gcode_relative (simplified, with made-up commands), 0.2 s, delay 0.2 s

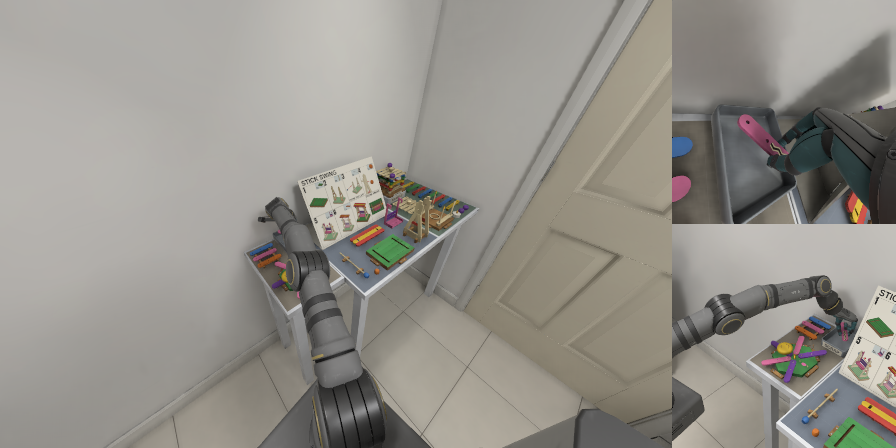R 640 -317 839, 0 0 -100, 51 -86 0, 7, tips 12 26 105, 13 54 106, 6 37 56. Base. Camera 0 95 1440, 54 -58 -60, -73 -68 0

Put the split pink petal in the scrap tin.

G91 G1 X1.9 Y0.4 Z-9.8 A0.0 B0.0 C0.0 S0.0
